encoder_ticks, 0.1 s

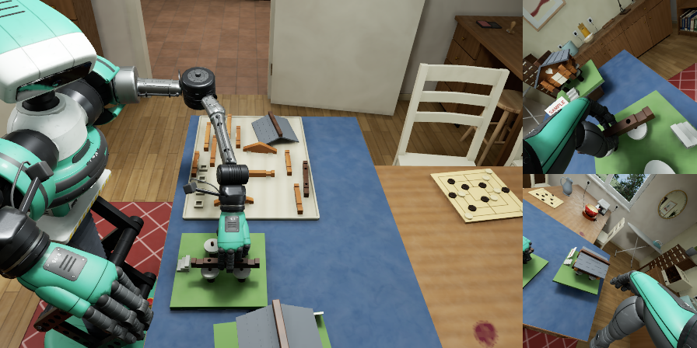R joints -2 86 54 105 90 -100 12, 378 -461 400, 0 0 -100, 100 0 0, 96, tips 15 -12 123, 21 106 124, 4 106 125, -13 107 122, -28 104 102. L joints 94 16 -101 84 103 -42 -16, 472 -124 93, -3 -4 -100, -21 98 -3, 11, tips 14 -33 124, 25 -58 126, 6 -60 125, -10 -43 56, -22 -42 51. Torso joints 287. Base. Camera 621 -741 915, -8 76 -64, 99 13 3
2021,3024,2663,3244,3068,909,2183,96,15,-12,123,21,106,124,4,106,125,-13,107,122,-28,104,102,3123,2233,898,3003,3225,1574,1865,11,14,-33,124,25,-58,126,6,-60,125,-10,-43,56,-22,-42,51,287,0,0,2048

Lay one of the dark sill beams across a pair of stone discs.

2021,3024,2663,3244,3068,909,2183,96,15,-12,123,21,106,124,4,106,125,-13,107,122,-28,104,102,3122,2234,898,3004,3223,1576,1864,0,18,-51,118,22,-48,122,5,-52,121,-10,-43,56,-21,-42,51,287,0,0,2048
